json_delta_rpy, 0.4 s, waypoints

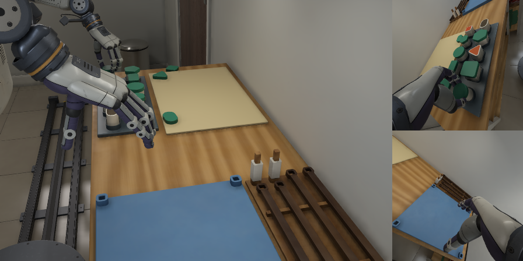R 371 -414 273, 0 0 -100, 100 0 0, 96, tips 15 -12 123, 21 106 124, 4 106 125, -13 107 122, -28 104 102. L 369 400 77, 0 0 -100, -71 70 0, 37, tips 17 -21 124, 24 -73 125, 6 -73 125, -10 -43 56, -22 -42 51. Base. Camera 397 -931 582, 18 84 -51, 98 -21 -1

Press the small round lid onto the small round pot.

{"right": {"position": {"x": -0.7, "y": 0.3, "z": -0.5}}, "left": {"position": {"x": 0.0, "y": 0.0, "z": -12.0}, "rotation": {"roll": 0.3, "pitch": -0.4, "yaw": -0.2}, "grip": 0.23, "thumb": {"thumb_x": 4.2, "thumb_y": -40.2, "thumb_z": -16.1}, "index": {"index_x": -2.8, "index_y": 21.7, "index_z": -6.0}, "middle": {"middle_x": 0.1, "middle_y": 20.3, "middle_z": -7.2}, "ring": {"ring_x": 0.6, "ring_y": 1.3, "ring_z": 0.3}, "little": {"little_x": 0.4, "little_y": 0.0, "little_z": 0.1}}, "base": {"forward": 0.0, "left": 0.2, "turn_left": 0.0}}
